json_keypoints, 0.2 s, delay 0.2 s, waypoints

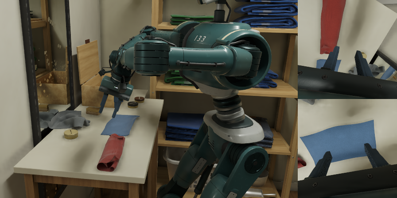R 350 -299 100, 0 -2 -100, -35 -94 2, 78. L 429 -10 161, 32 -12 -94, 91 -23 34, 38. Base. Camera 527 1046 542, -22 -93 -30, -97 22 2
{"right": {"points": [350.7, -297.2, 219.6, 367.6, -253.3, 98.9, 333.3, -345.0, 100.5]}, "left": {"points": [390.4, 4.0, 273.5, 455.3, -16.6, 170.5, 402.1, -3.1, 150.8]}, "base": [0.0, 0.0, 0.000]}

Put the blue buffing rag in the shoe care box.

{"right": {"points": [348.2, -263.7, 192.5, 366.9, -219.4, 72.1, 331.8, -310.9, 72.9]}, "left": {"points": [391.1, 4.4, 273.5, 456.1, -16.2, 170.5, 402.8, -2.8, 150.8]}, "base": [0.0, 0.1, 0.000]}
